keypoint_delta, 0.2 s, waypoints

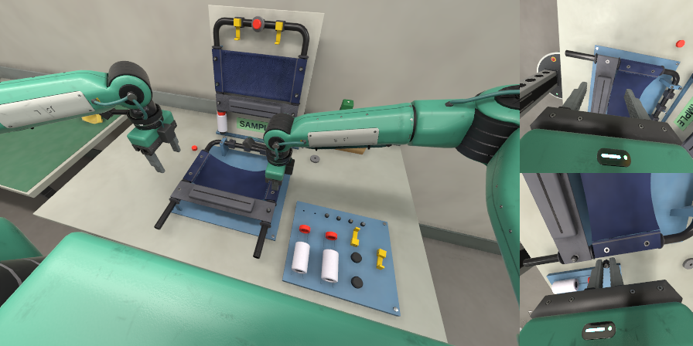R 52 512 370, 1 100 0, 26 0 96, 13. L -256 402 381, 0 100 0, 27 0 96, 72. Base. Head 15 51. Camera 1452, 0 78 63, 100 0 0

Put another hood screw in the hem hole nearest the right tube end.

R500509501502500513496500488 L501500500 B500500500
